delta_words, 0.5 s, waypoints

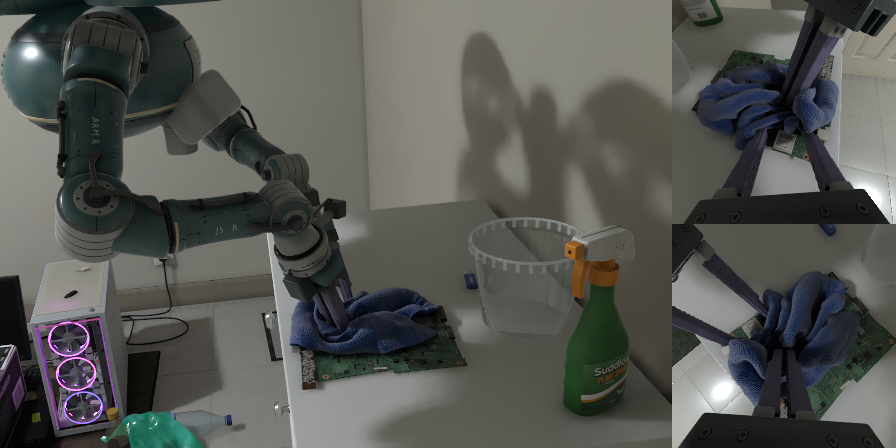R -25 536 966, 25 90 35, 77 3 -64, 6. L -36 544 1027, 27 76 -59, -91 0 -42, 50. Camera 1512, -2 37 93, 100 6 0

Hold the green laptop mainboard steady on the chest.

R left 5 down 3 away 2 tipleft 1 close 1 L left 7 down 19 away 7 tipaway 2 tipleft 1
